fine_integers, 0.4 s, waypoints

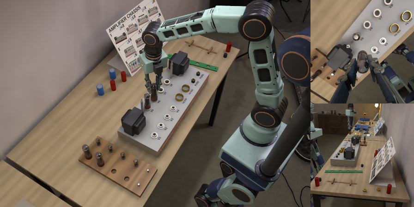R 469 140 1104, 0 1 -100, -39 -92 -1, 27. Base. Camera -78 752 2040, 41 -46 -79, -75 -66 0
46916,13991,110367,-30720,6157,56,2733,0,0,0

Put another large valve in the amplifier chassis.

52658,7185,108365,-30544,7313,86,1896,-1,-2,0
